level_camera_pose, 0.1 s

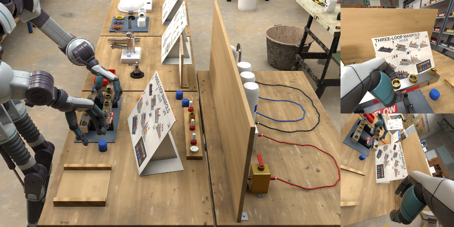R -260 851 1119, 38 88 -30, 56 4 83, 52, tips 21 22 153, 30 94 155, 6 94 155. L -286 1036 1639, 1 88 -48, -100 1 -1, 29, tips 22 -35 153, 29 -85 154, 5 -85 154. Base. Camera 1185, 0 56 83, 100 -1 0
R435713530538588470556504583052t500500500i500500500m500500500 L428759660501588452400501499029t500500500i500500500m500500500 B500500500

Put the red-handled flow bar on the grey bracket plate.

Ri500500499 L427761668501588452400501499014t506462485i500526491m501512495
